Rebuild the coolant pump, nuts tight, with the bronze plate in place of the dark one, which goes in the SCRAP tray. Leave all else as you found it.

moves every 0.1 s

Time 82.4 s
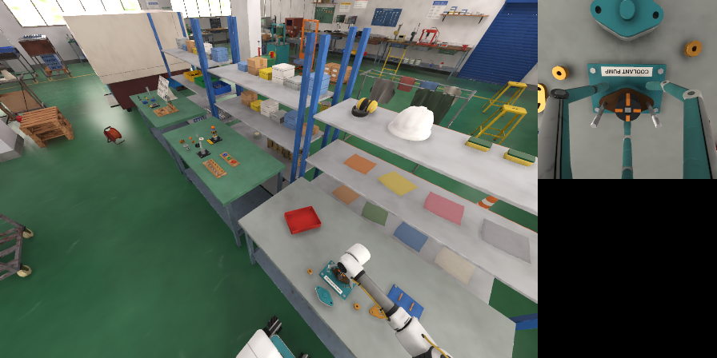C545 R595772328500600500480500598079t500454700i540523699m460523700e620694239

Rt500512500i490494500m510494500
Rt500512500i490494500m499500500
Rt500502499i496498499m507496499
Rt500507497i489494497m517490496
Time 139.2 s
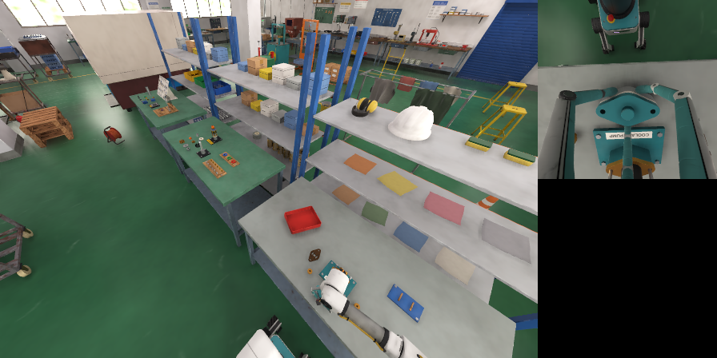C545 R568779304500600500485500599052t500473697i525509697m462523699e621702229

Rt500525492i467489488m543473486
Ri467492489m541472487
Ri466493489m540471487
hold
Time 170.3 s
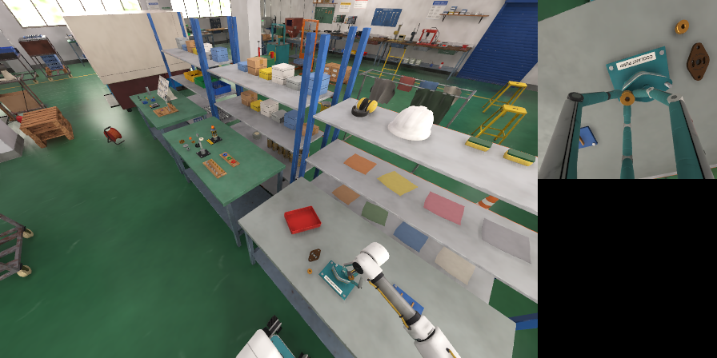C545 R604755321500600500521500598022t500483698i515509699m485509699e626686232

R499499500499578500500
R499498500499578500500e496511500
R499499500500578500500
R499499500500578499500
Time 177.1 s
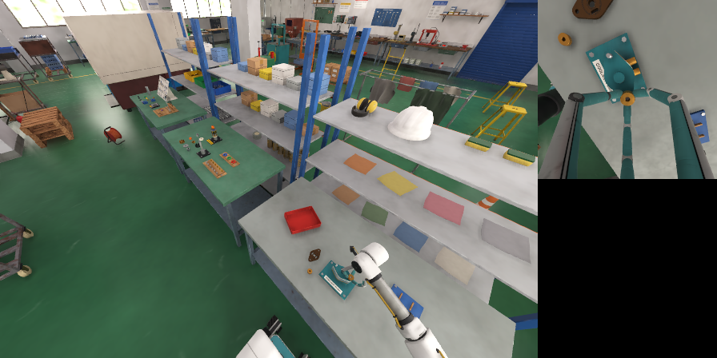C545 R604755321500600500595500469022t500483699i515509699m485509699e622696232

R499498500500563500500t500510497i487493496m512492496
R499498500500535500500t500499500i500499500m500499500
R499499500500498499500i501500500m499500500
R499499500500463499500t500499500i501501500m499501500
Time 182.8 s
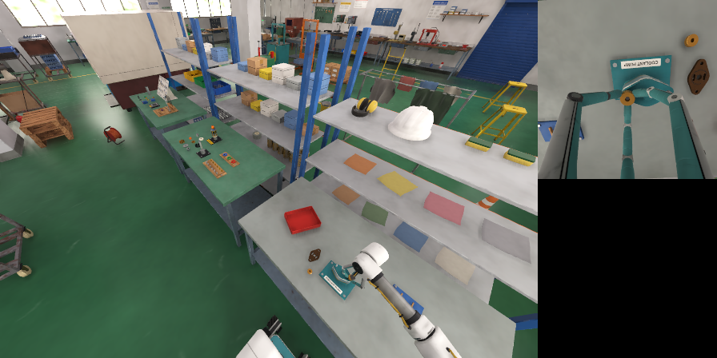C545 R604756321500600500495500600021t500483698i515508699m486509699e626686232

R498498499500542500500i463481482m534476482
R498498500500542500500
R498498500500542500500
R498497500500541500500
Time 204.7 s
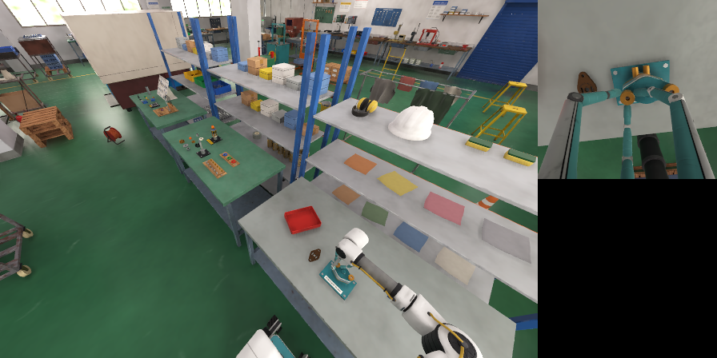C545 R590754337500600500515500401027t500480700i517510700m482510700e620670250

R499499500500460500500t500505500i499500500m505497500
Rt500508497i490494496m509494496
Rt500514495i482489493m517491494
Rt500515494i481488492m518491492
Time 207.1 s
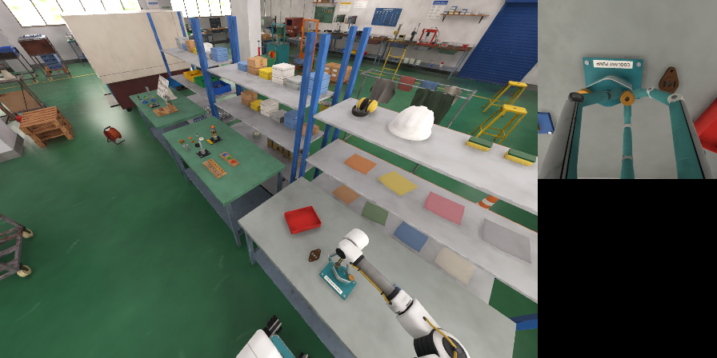C545 R590755336500600500488500599022t500483699i515509699m485509699e619680249

R498498500500573500500e497510500
R499499500500573500500
R499498500500572500500
R498499500500572500500e497511500
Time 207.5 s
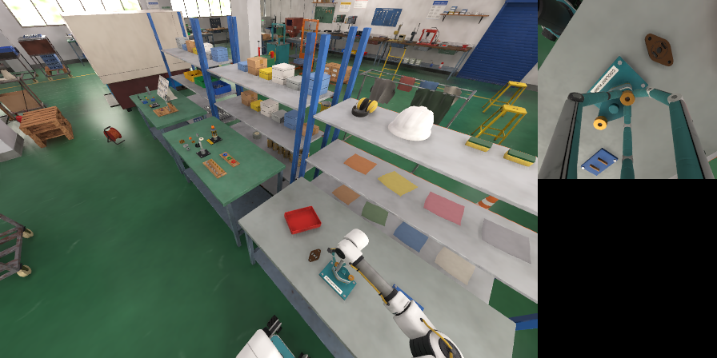C545 R590755337500600500566500575022t500483699i515509699m485509699e618684248

R499498500499572500500
R499498500499572500500
R499498500500572500500
R498499500500573500500e495514499
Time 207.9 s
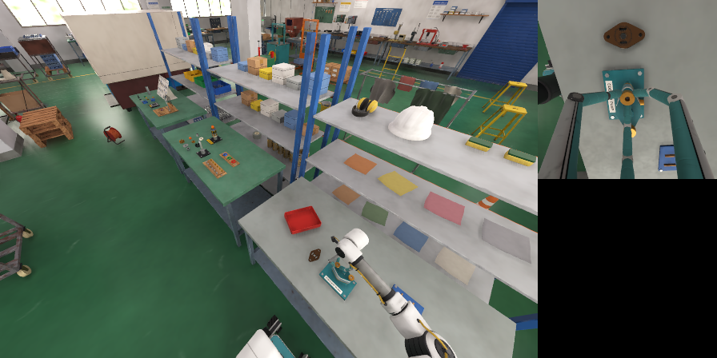C545 R590755337500600500600500502022t500483699i515509699m485509699e617688249

R498499500500573499500
R498499500500568500500t500510497i486492495m512493496
R498498500500545500500t500503499i495497499m504497499
R499498499500516500500t500499500i501500500m499500500
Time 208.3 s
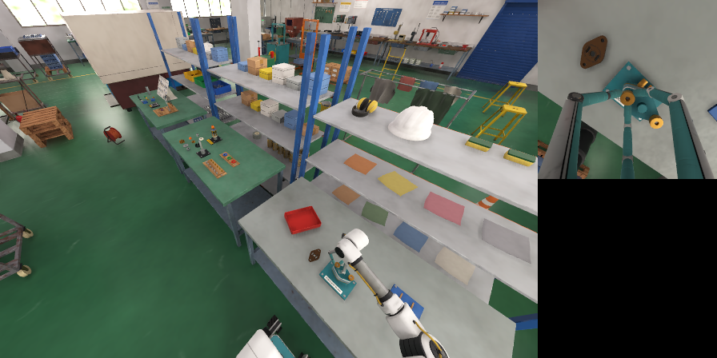C545 R590755337500600500579500439024t500482699i517509700m485510699e615693248

R499498500500479499500t500499500i501501500m499500500
R499499500500450499500t500499500i501501500m498501500e506486500
R498499500500432500500t500498500i501501500m498501500
R499499499500426500500t500497500i503501500m498502500
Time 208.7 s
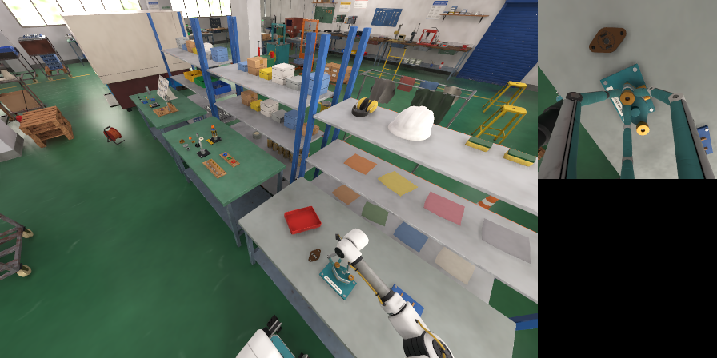C545 R591755337500600500597500477028t500480699i518510700m482510699e616690249

R499499500500424500500
R498499499500423500500t500498500i502501500m498501500e506485499
R498499500500423500500i501501500
R499499499500423500500t500499500
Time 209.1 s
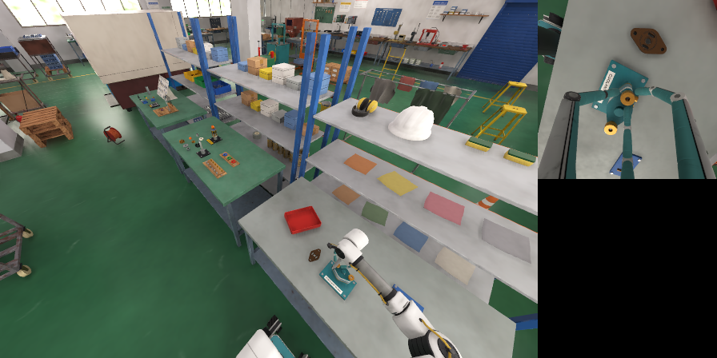C545 R590755337500600500579500561034t500477699i521511700m480512699e618685249

R499499500500424500500m499500500
R499499500500424500500t500499500e504486500
R498499500500424500500
R499499500500423500500
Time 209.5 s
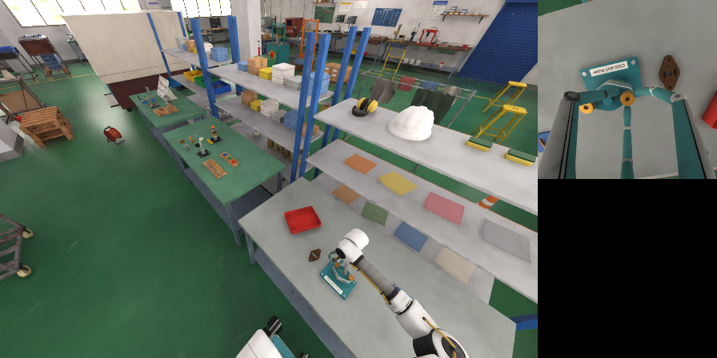C545 R591755336500600500493500600035t500476699i521512700m479512699e619681249

R499499500500423500500
R499499500500423500500e502489501
R498499500500423500500
R498498500500423500500
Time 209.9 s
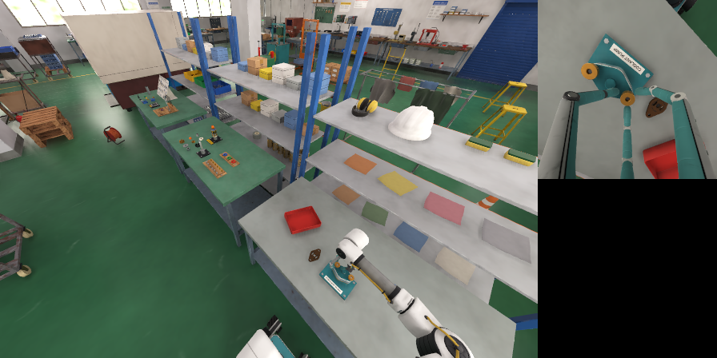C545 R591755337500600500425500566035t500476699i521512700m479512699e620677249

R498499500500423500500
R498499499500424500500e501490501
R499499500501424500500
R498498500501423500500
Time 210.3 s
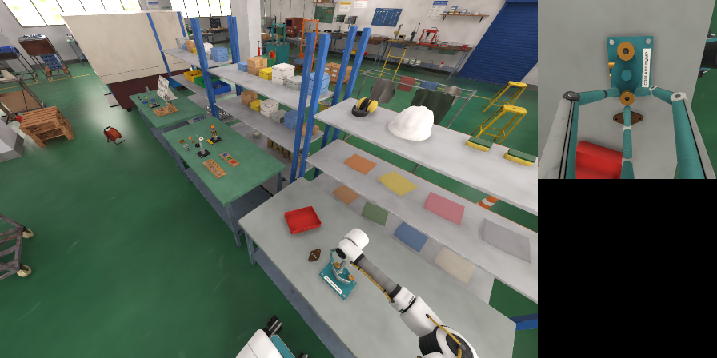C545 R591755337499600500404499473035t500476699i521512700m479512699e620674250

R498499499500423500500
R498499500500423500500e501492500
R499499500500424500500
R499499500501423500500t500502500i497499500m502499500
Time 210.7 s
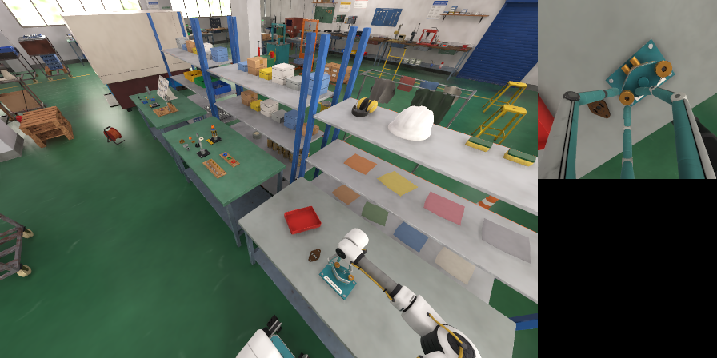C545 R590755336500600500450499413035t500476699i521512700m479512699e620672250

R499499500501423500500t500504500i495498500m504498500e501493500
R499499500501427500500t500504500i495497500m504498500
R499499500500448499500t500504500i495497500m504498500
R498499500500472500500t500504500m504498500
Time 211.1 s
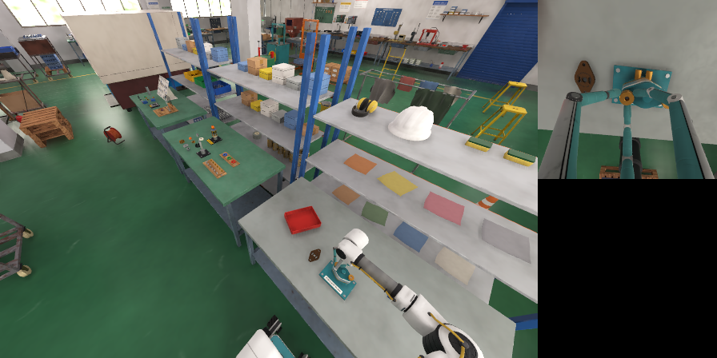C545 R591755336500600500529500404026t500479699i516510700m483510699e621670250

R498499500500490500500t500503499i495496498m504498499
Rt500509496i487491494m512493495
Rt500516494i479486490m519489491
Rt500514496i482488493m516491494
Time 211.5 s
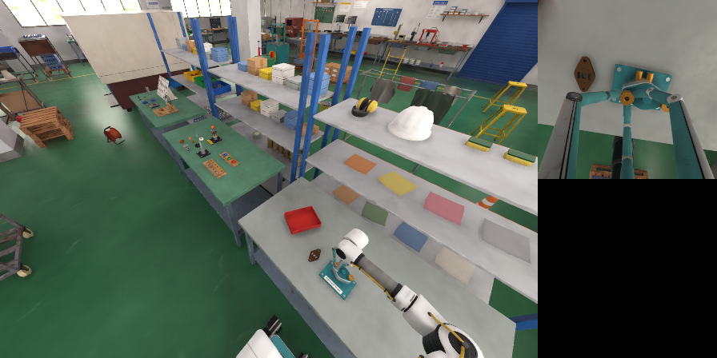C545 R590755336500600500538500407022t500481698i514510699m485508698e620670250

R498498500500513500500t500513496i483488493
R498498500500537500500i484487493
R498498500500559500500e500503500
R498498500500572499500
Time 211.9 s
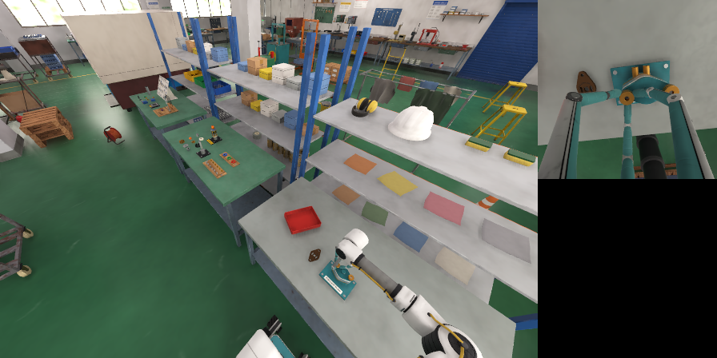C545 R590755336499600500506500400022t500481698i515509699m486509699e620671250

R498498500500576499500
R499498500500577500500
R499498500500578500500e500507498
R499499500500578500500
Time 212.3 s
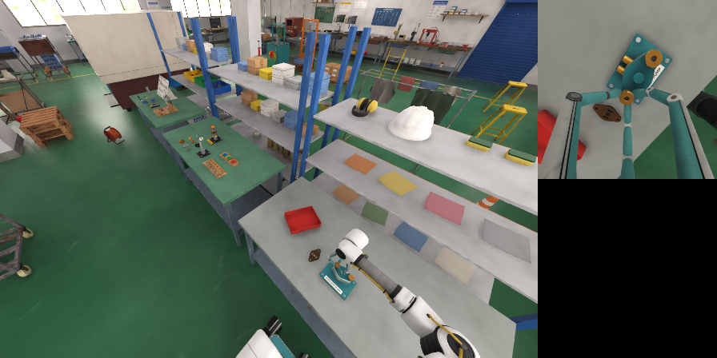C545 R590755336500600500419500441022t500481698i515509699m486509699e620673250

R499499500499578500500
R499499499499578500500t500515496i480486492m517489493
R500498499499578500500t500513496i483488493m514490494e499509499
R500498499500578500500t500514496i482487492m516489493
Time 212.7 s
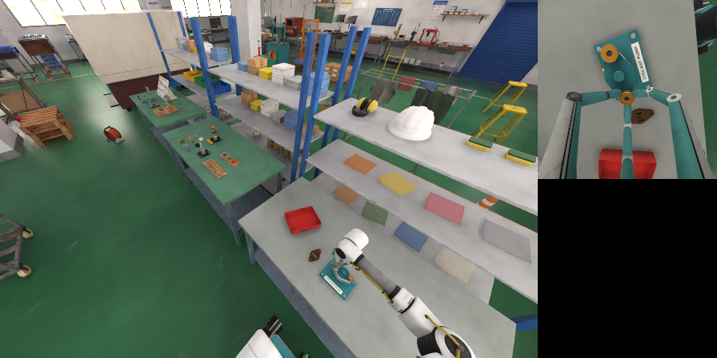C545 R590755336499600500403499526022t500481698i514509699m485509699e620676249

R499498499500578500500t500516495i479485491m519488492e500507498
R499499498500577500500t500518494i477484489m521486491
R499499498499577500500t500519494i475483488m522485490
R499499498499577500500t500518494
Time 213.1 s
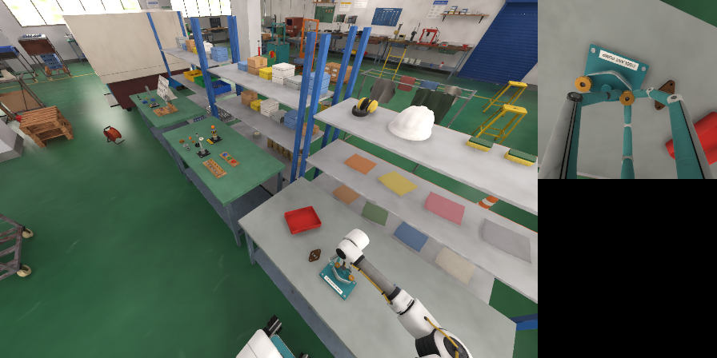C545 R591755336499600500460499592022t500482698i514509699m486509699e620679248

R498498498499578500500i476482488e497510501
R498498498499578500500
R498498498499578500500
R498499498500578500500
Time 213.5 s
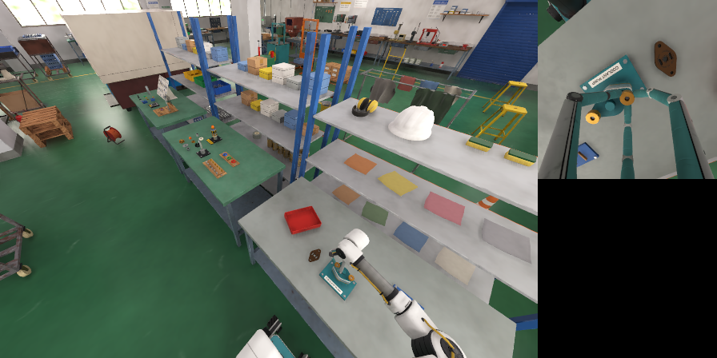C545 R591755336499600500547500588022t500482698i515509699m486509699e619683248

R498499498500578500500e497512499
R497499498500577500500
R497498499499577500500
R497498499499577500500
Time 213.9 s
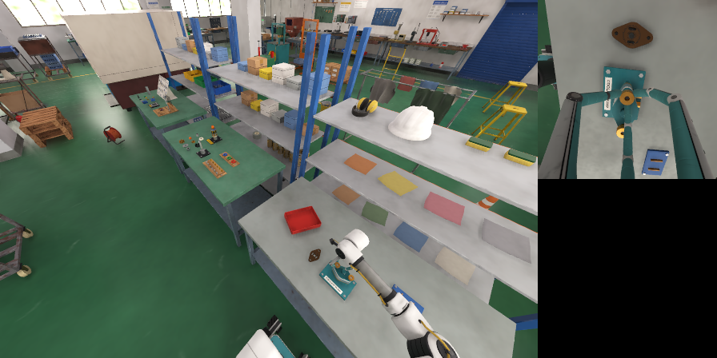C545 R591755336500600500598500519022t500482698i515509699m487509698e618687248

R497498499499578500500e494515501
R497499499500578500500
R497499499500562500500t500509497i487491495m510492496
R497498500500534500500t500501500i499500500m499500500
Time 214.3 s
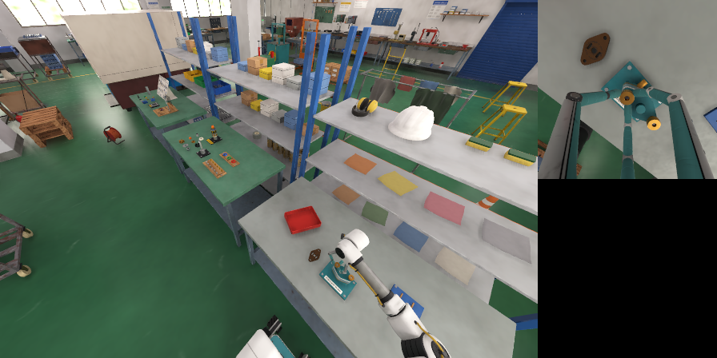C545 R591755336500600500581501442023t500481698i516508699m487509699e616693248

R498498500500498500500t500499500i501501500m499501500
R498499501500464499500t500499500m498501500e504489501
R498499500500440499500t500498500i501501500
R498499500500428500500t500498500i502501500m498501500
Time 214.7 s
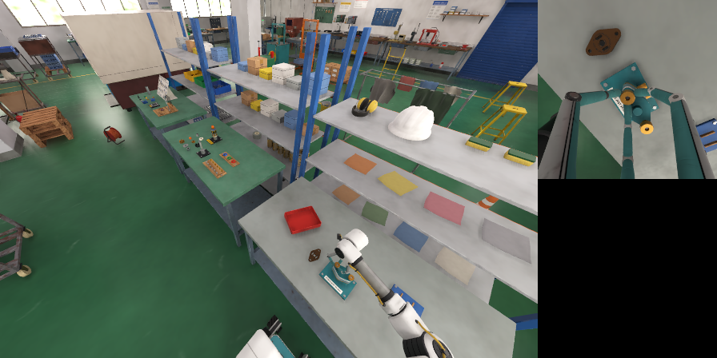C545 R590755336500600500597500478028t500479699i518511700m484510699e616691248

R498499500500424500500
R499499500500424500500t500501500e505484501
R499499500500424500500t500500501i502501500m498501500
R499499500500424500500t500499501m497501501
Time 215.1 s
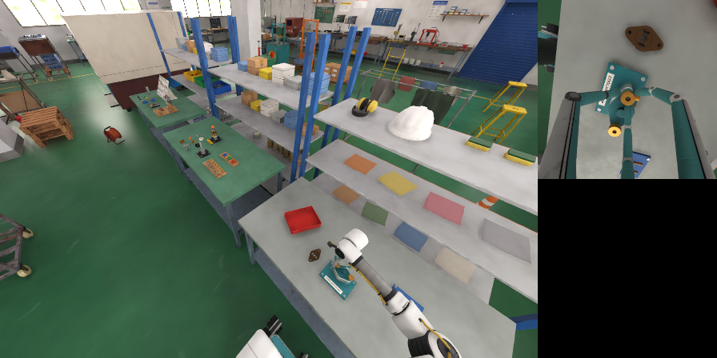C545 R590755336500600500579500561032t500478699i520512700m482512699e618686249

R499499500500423500500t500498501
R499499500500423500500t500498500m498500500e504486500
R499499500500423500500
R498498500500423500500m499500500
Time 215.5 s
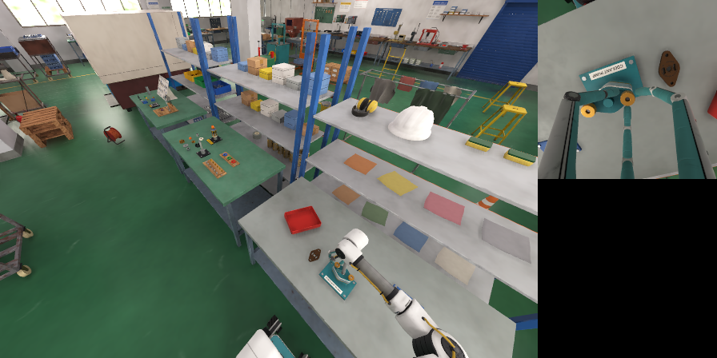C545 R590755336500600500503500600035t500476699i521512700m480512699e619681249

R498499500500423500500
R498498500500423500500e502489501
R499499500500424500500
R499499500500424500500
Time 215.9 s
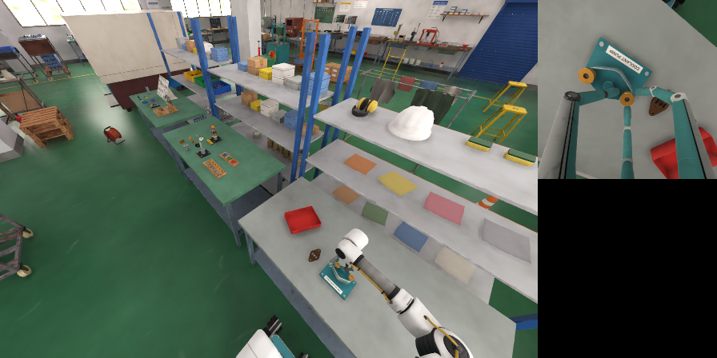C545 R590755337500600500425500566036t500476699i521512700m479512700e620678249

R499499500500424500500
R498499500500423500500e501489502
R498499500500423500500
R498498501501423500500
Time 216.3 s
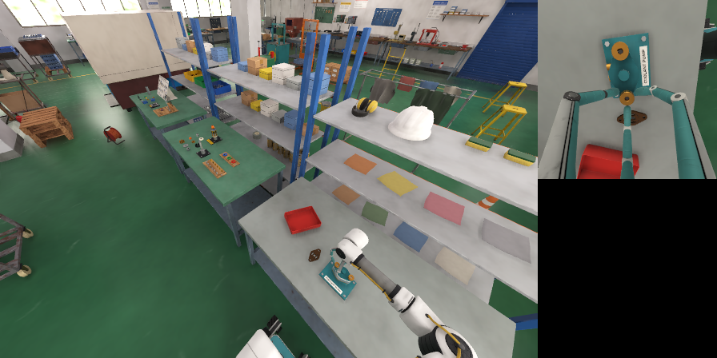C545 R590755337500600500401500483036t500476699i521512700m479512700e620675250

R498499500500423500500
R499499500500423500500e501492500
R499499500500423500500
R499499500501423500500
